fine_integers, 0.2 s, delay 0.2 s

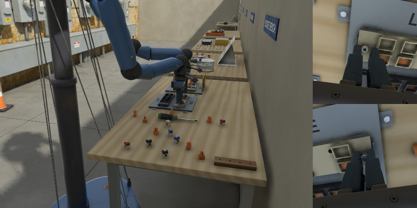R 484 -80 49, 0 0 -100, -58 -82 0, 9. L 590 75 57, 0 0 -100, -58 -81 0, 14. Base. Camera -138 -1402 564, 32 88 -34, 94 -34 0
48370,-7954,4899,29897,-9502,-8,948,59032,7479,5674,29887,-9650,-36,1355,0,0,0

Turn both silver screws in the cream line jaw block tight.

48322,-7933,4113,29896,-9502,-11,49,59037,7483,5671,29886,-9650,-36,1355,4,-16,0
